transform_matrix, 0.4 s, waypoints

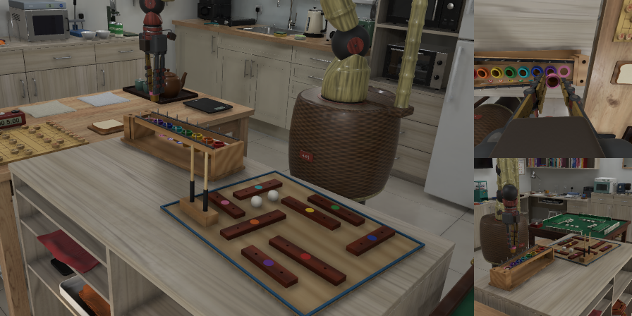R 555 -416 221, 0 0 -100, 16 -99 0, 32. Base. Camera 1350 944 607, -61 -70 -38, -76 64 5
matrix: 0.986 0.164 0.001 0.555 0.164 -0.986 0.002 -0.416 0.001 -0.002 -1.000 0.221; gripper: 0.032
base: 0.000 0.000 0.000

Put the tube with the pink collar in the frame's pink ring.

matrix: 0.986 0.164 0.003 0.555 0.164 -0.986 -0.008 -0.461 0.001 0.009 -1.000 0.164; gripper: 0.000
